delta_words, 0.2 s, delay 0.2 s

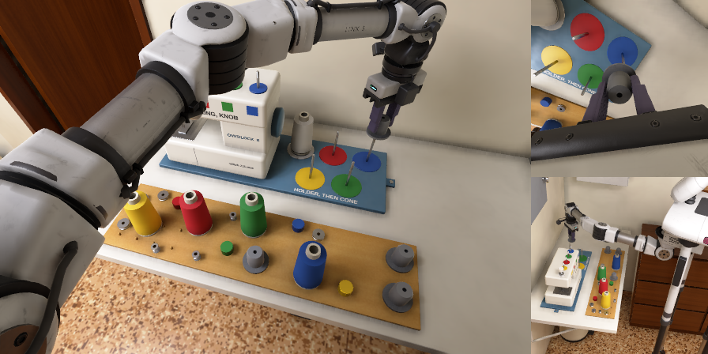R 254 435 528, 0 100 -1, 89 0 45, 33. Base. Camera 588, -1 76 65, 100 1 0

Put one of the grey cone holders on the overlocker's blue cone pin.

R right 5 down 11 away 14 ccw 2 close 5 B500500500
